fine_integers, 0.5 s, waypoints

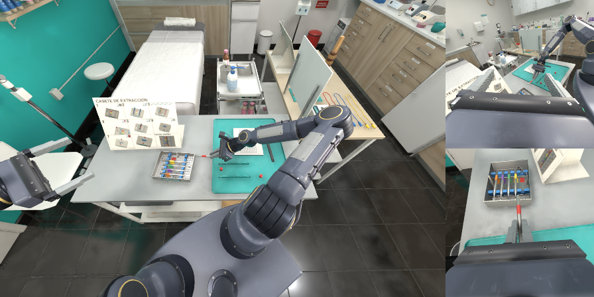R 438 -223 90, 42 62 -67, 83 -56 0, 9. L 413 174 436, 25 -96 -16, -94 -20 -27, 110. Base. Head -32 55. Camera 33 -39 787, 49 -30 -82, -52 -85 0
43779,-22326,8951,-22646,-12041,-10132,885,41280,17356,43626,13962,-14280,14796,11000,0,0,0,-5512,9626

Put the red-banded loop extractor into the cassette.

54319,-9461,8491,-22985,-11658,-10287,36,41289,17425,43616,13941,-14280,14805,11000,1,-7,3,-5508,9626
